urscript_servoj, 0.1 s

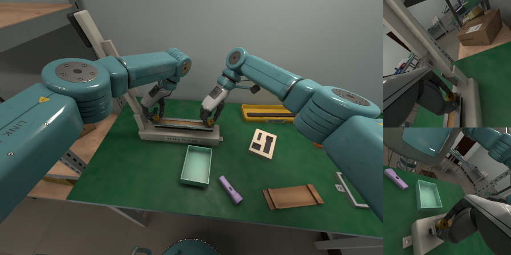R joints 90 8 -80 42 114 -90 -92, 549 -48 110, 0 -1 -100, -58 82 -1, 12, tips 15 27 125, 15 65 126, 7 44 74. L joints 99 1 -109 40 94 -114 161, 561 166 110, 0 0 -100, 57 -82 0, 12, tips 15 -28 125, 15 -67 126, 6 -43 74. Torso joints 280. Base. Camera 157 4 512, 66 3 -75, 5 -100 0
servoj([1.5641, 0.1363, -1.3998, 0.7287, 1.9965, -1.5769, -1.6058]) # right
rq_move(222) # right
set_thumb([0.015, 0.027, 0.125]) # right
set_index([0.015, 0.065, 0.126]) # right
set_middle([0.007, 0.044, 0.074]) # right
servoj([1.7340, 0.0127, -1.9031, 0.6998, 1.6392, -1.9894, 2.8144]) # left
rq_move(223) # left
set_thumb([0.015, -0.028, 0.125]) # left
set_index([0.015, -0.067, 0.126]) # left
set_middle([0.006, -0.043, 0.074]) # left
set_torso([0.280])
set_base([0.000, 0.000, 0.0000])

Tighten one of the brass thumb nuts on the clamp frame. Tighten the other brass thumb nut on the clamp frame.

servoj([1.5418, 0.2632, -1.4008, 0.9546, 1.9801, -1.4012, -1.3365]) # right
rq_move(255) # right
set_thumb([0.016, 0.038, 0.121]) # right
set_index([0.017, 0.054, 0.122]) # right
set_middle([0.007, 0.044, 0.072]) # right
servoj([1.7838, 0.0713, -1.9592, 0.9043, 1.6167, -1.9143, 2.7329]) # left
rq_move(255) # left
set_thumb([0.016, -0.037, 0.122]) # left
set_index([0.017, -0.056, 0.122]) # left
set_middle([0.006, -0.043, 0.072]) # left
set_torso([0.281])
